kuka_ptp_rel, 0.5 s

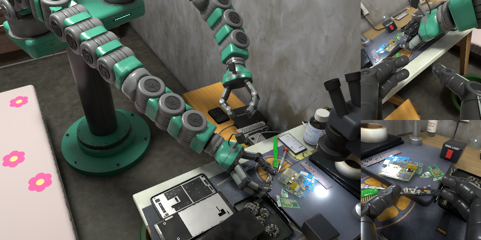R joints -2 34 0 1 90 4 -13, 1100 -112 25, 92 24 -31, 29 -94 16, 60, tips 0 -38 145, 12 39 146, -12 39 146. L joints -41 24 31 11 70 15 -49, 919 2 78, 66 -63 -40, -75 -54 -37, 34, tips 0 26 145, 12 -25 147, -12 -25 147. Camera 1308 -615 702, -53 51 -68, 70 71 -1

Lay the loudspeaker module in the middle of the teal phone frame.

R: PTP_REL {A1 0.04, A2 0.06, A3 0.04, A4 -0.05, A5 -0.02, A6 0.04, A7 0.00}
R: GRIP(66.1)
R: SET_thumb({thumb_x 0.0, thumb_y 8.5, thumb_z 0.0})
R: SET_index({index_x 0.0, index_y -1.2, index_z -0.1})
R: SET_middle({middle_x 0.0, middle_y -1.0, middle_z -0.1})
L: GRIP(34.9)
